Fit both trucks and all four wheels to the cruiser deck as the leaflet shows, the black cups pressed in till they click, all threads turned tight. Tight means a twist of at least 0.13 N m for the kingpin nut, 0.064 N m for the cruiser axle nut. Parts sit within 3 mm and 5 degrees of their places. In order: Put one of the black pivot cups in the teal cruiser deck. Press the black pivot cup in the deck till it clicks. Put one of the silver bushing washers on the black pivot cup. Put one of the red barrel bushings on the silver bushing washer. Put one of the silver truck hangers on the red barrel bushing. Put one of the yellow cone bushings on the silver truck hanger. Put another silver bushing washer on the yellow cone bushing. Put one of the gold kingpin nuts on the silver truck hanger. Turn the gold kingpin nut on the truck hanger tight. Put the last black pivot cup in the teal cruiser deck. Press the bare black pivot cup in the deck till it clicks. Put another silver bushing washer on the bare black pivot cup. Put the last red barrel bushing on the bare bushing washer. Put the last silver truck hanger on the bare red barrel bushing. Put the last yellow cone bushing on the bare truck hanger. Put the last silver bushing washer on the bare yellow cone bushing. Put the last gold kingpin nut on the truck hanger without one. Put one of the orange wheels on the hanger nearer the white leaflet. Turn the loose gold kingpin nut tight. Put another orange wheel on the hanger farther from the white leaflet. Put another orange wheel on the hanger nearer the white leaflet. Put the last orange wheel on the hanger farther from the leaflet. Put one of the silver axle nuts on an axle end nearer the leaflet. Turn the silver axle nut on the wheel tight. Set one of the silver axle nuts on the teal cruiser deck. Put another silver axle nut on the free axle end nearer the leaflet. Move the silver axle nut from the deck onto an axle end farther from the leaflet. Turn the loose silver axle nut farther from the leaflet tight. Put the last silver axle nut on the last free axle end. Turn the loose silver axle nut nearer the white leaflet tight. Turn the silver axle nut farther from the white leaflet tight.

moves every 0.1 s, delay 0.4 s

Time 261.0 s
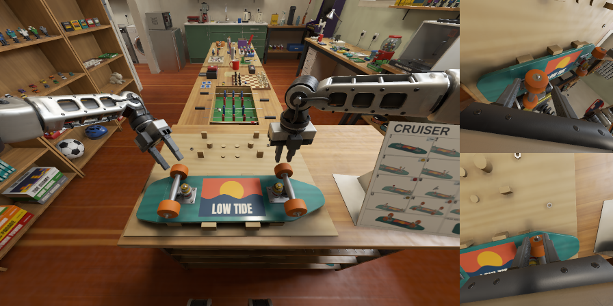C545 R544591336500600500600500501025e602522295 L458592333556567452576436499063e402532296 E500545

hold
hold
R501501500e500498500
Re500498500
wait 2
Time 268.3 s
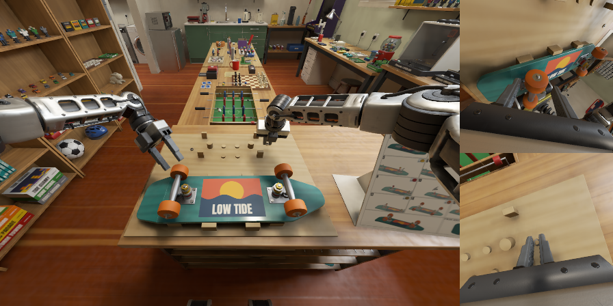C545 R539605372501594533600498501012e586531305 L458592333556567452576436499063e402532296 E500545

R466492449497456503500e507495496
R465495449499456504500
R465498449501456506500
R466503449502457507500
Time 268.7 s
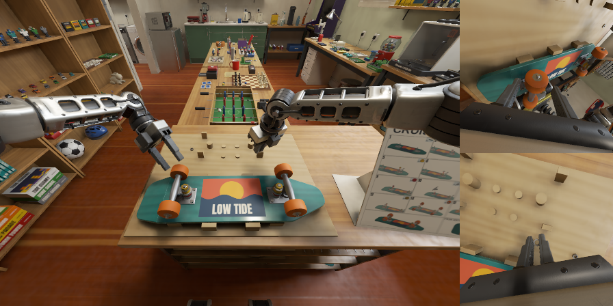C545 R527599354487597522584499554012e591528302 L458592333556567452576436499063e402532296 E500545

R468508452503460508500
R475510463503473506500
R483510475502487504500
R492507487500495502500
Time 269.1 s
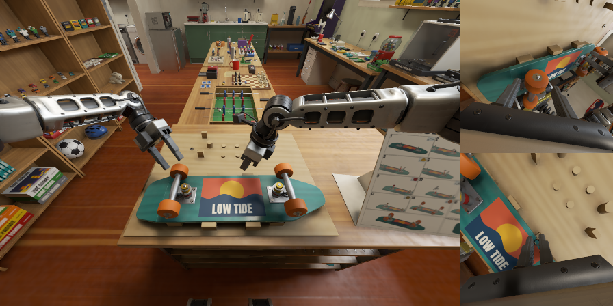C545 R512596332470595508534503594012e593527301 L458591333556567452576436499063e402532296 E500545

hold
hold
hold
hold
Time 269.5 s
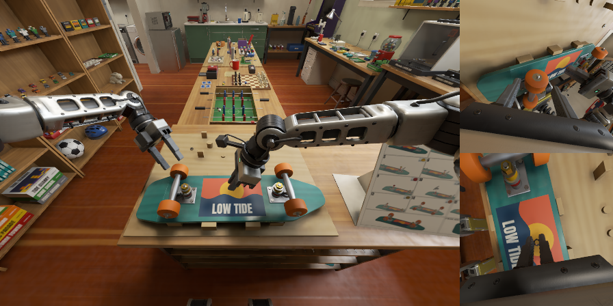C545 R502601318462592500500500600012e592532302 L458591333556567452576436499063e402532296 E500545

R500507502
R499514503
R499513501
R500507500
hold
